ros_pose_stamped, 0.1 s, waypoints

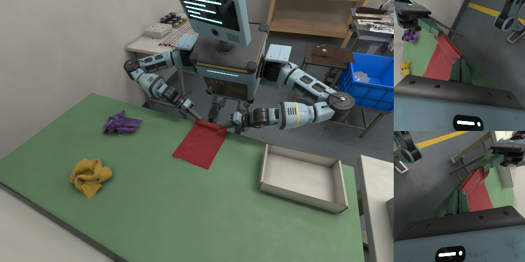R 351 -67 33, -1 80 -60, 31 57 76, 2. L 360 87 36, -2 -80 -60, -32 57 -76, 2. Base. Camera 1038 264 751, -60 -31 -73, -41 91 -5
right_pose: {position: {x: 0.3511, y: -0.0672, z: 0.0332}, orientation: {x: -0.138, y: -0.883, z: -0.441, w: 0.075}}
right_gripper: {position: 0.0024}
left_pose: {position: {x: 0.3602, y: 0.0866, z: 0.0355}, orientation: {x: 0.138, y: -0.883, z: 0.441, w: 0.083}}
left_gripper: {position: 0.0023}
base: {forward: 0.0000, left: 0.0000, turn_left: 0.000}

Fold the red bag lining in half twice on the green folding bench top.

right_pose: {position: {x: 0.3886, y: -0.0707, z: 0.0752}, orientation: {x: -0.347, y: -0.759, z: -0.495, w: 0.240}}
right_gripper: {position: 0.0053}
left_pose: {position: {x: 0.3987, y: 0.0849, z: 0.0765}, orientation: {x: 0.349, y: -0.759, z: 0.492, w: 0.244}}
left_gripper: {position: 0.0000}
base: {forward: 0.0004, left: -0.0002, turn_left: 0.000}
